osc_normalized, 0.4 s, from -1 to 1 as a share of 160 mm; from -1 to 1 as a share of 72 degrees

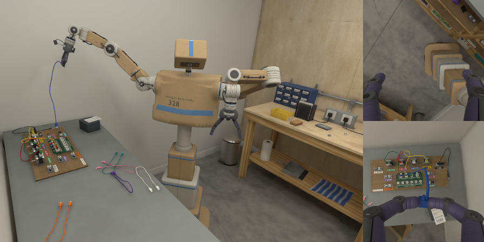R 91 -811 521, 26 -29 -92, -75 -66 0, 10, tips 0 -13 129, 0 14 130. L 314 261 294, 0 0 -100, 0 -100 0, 126, tips 0 75 146, 0 -74 147. Base. Camera 1453 204 814, -91 -15 -38, -18 98 6

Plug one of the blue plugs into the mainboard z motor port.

[-0.014, -0.001, 0.002, 0.000, 0.000, 0.000, 1.00, 0.000, -0.001, 0.007, 0.000, -0.001, -0.006, -0.012, 0.000, 0.003, 0.000, 0.000, 0.000, -1.00, 0.000, 0.000, 0.000, 0.000, 0.000, 0.000, -0.152, -0.110, -0.097]
